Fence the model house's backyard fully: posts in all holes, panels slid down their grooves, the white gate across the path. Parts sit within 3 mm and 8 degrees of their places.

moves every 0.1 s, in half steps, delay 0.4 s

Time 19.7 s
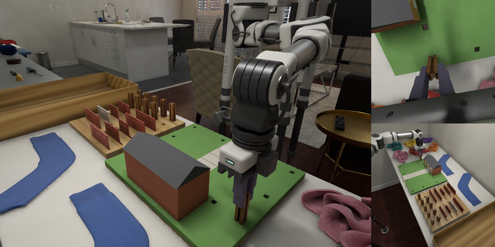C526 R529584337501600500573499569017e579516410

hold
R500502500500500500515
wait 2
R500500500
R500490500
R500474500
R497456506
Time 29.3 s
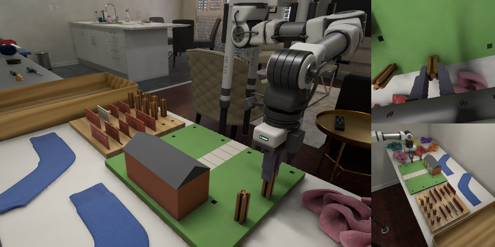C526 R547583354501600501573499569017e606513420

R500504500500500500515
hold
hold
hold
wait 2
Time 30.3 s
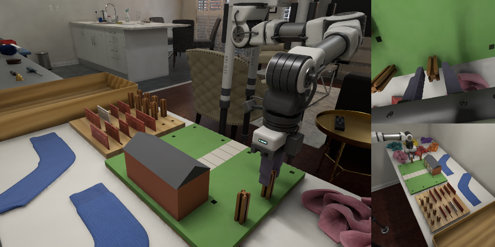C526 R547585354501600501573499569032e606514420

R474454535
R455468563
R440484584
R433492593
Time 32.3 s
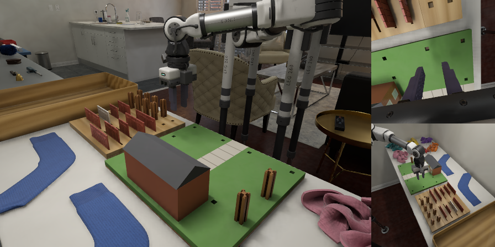C526 R493571426501600500573499569032e583499414

R445504578
R455512563
R469518543
R483520522
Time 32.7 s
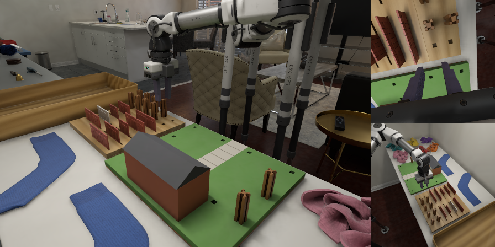C526 R479571446501600500573499569032e563497412

R493516509
hold
hold
R500500498498500500500
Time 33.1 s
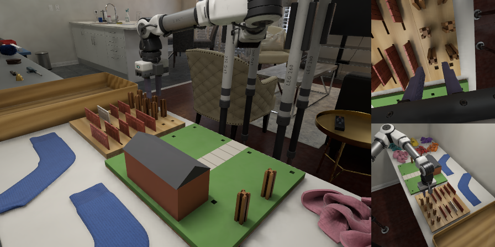C526 R470574458501600500573500569032e547498413

hold
hold
R500512500
R500524500
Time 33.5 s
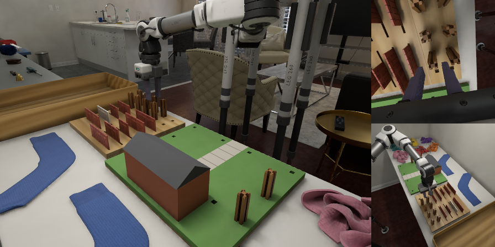C526 R470575458501600500573500569032e545499413

R500536500
R500538500
R500532500
R500520500500500502500
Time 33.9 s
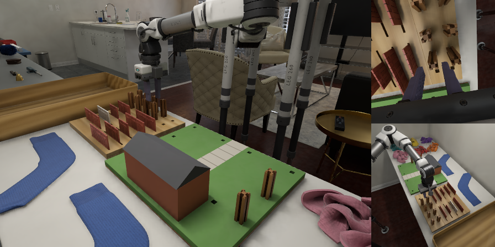C526 R470577458501600499573500569032e545499413

R500510500
hold
hold
R500500500500500500468
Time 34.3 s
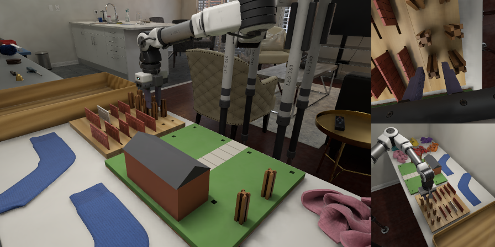C526 R470584458501600499573500569032e543502412

hold
hold
hold
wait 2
R500496500
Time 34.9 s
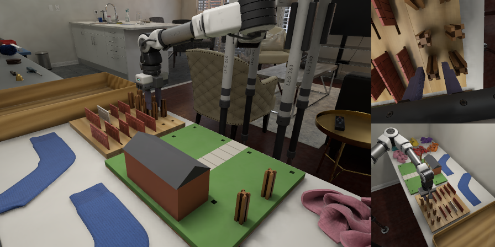C526 R470585458500600499573501569032e543503412

R500482500
R502466498
R511454491
R522450480
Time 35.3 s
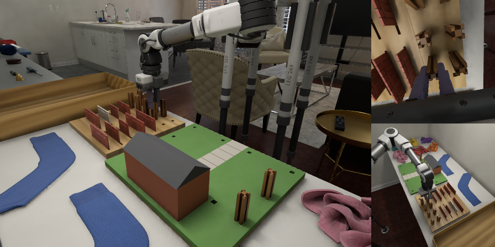C526 R470585458500600499573501569017e543503412

R547462459
R571478440
R587492429
R589498428
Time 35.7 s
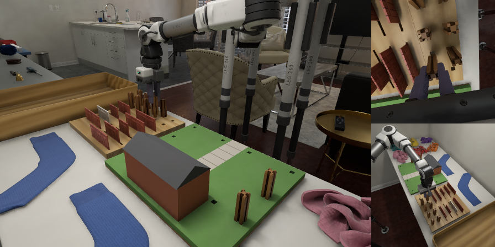C526 R471577457500600499573501569017e546500412

R589502428
R589502428
R589502426
R589502426
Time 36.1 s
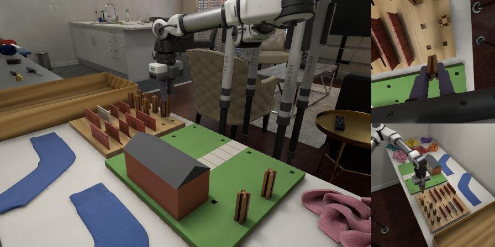C526 R486573444500600499573501569017e565497412

R589500426
R587500425
R587500425
R589502428
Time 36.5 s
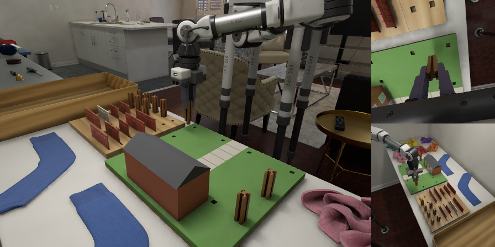C526 R505573429500600500573500569017e590498416

R589502426
R589502426500500498500
R589502426
R589502428
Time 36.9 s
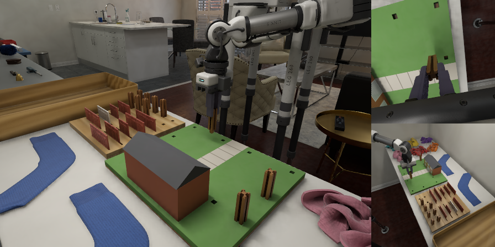C526 R524573414500600500573500569017e610499426

R589500426
R587500425
R585502429
R580506433
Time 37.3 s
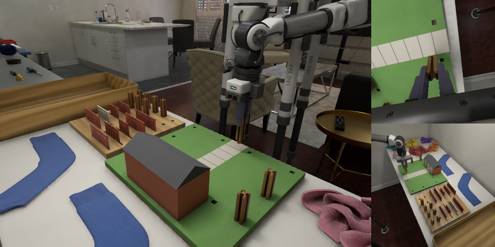C526 R543574399500600500573499569017e622502435

R569512443
R551516457
R529520473
R514520487
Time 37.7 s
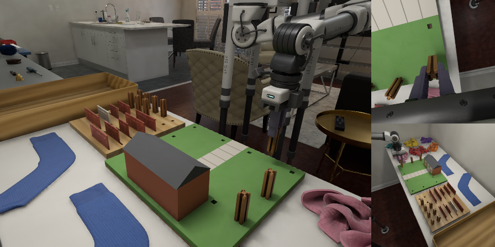C526 R561574384500600501573499569017e628504441

hold
R500504500
hold
R500500500
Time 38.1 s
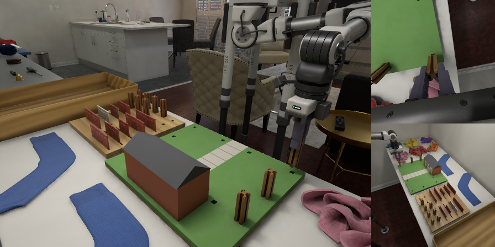C526 R571578376501600501573499569017e630507442

hold
R500504500
R500508500
R500510500
R500510498
R500510500
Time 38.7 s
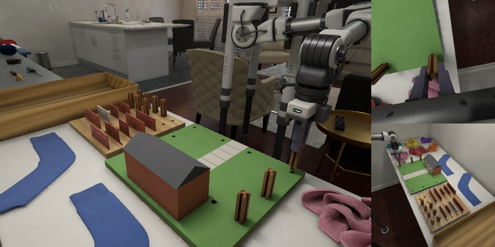C526 R571579376501600500573499569017e630508442

R500512500
R500512500
R500512500
R500512500
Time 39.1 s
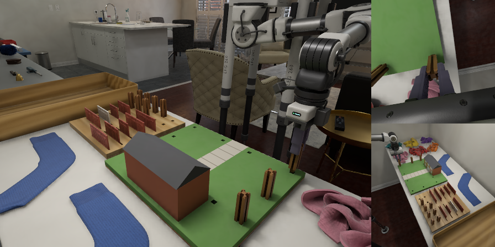C526 R571581376501600500573499569017e630508442

R498510500
R498506500
hold
R500502500
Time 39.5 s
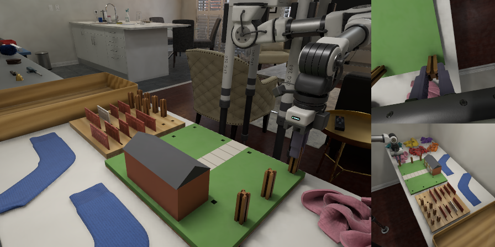C526 R571583376501600500573499569017e630510441

hold
R500502500500500500515
hold
hold
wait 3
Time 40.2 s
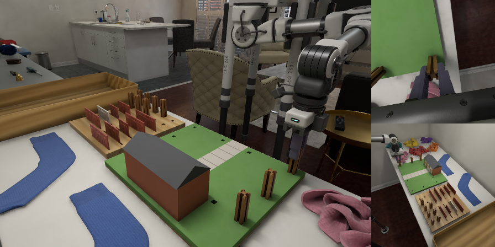C526 R571584376501600500573499569017e630510441

R500496500
R500482500
R500466502
R493454507
R482450518
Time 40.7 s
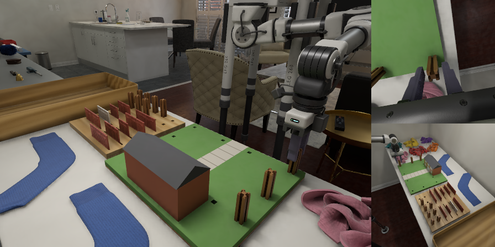C526 R571585376501600500573499569032e630510441

R457458541e500482504
R436474565e496486500
R423490578
R419496579
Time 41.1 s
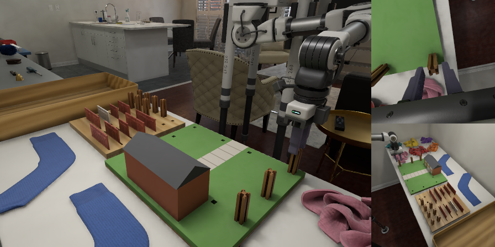C526 R570578376501600500573499569032e630507442

R418498581
R418498583
R418500581
R418500581
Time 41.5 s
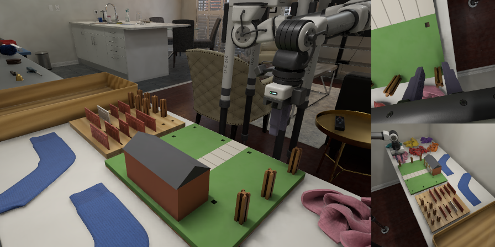C526 R558572388501600500573499569032e629503442

R418498581
R418498581
R419498579
R419498579
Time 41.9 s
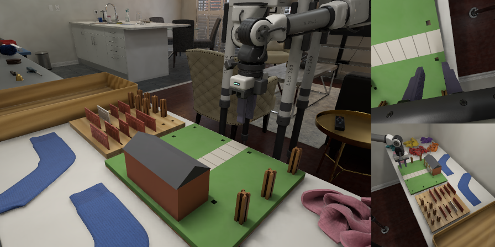C526 R541572405501600500573499569032e624500437

R420498582
R420500582
R419500579
R418498581
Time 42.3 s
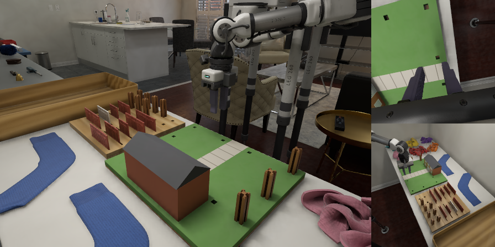C526 R524572421501600500573499569032e612497428

R418498581
R421498580
R423500576
R427502572
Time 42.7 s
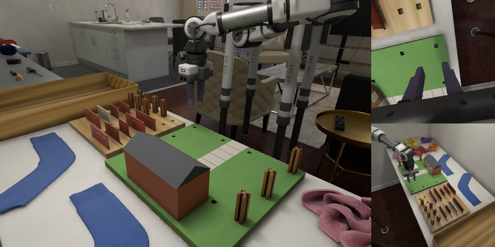C526 R506571438501600499573499569032e592495418

R439508559
R452514547
R471520527
R486520513
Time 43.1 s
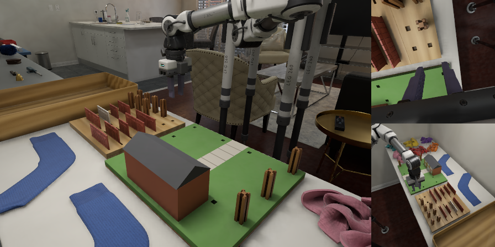C526 R489571455501600499573500569032e566493413

R496512504
hold
hold
hold
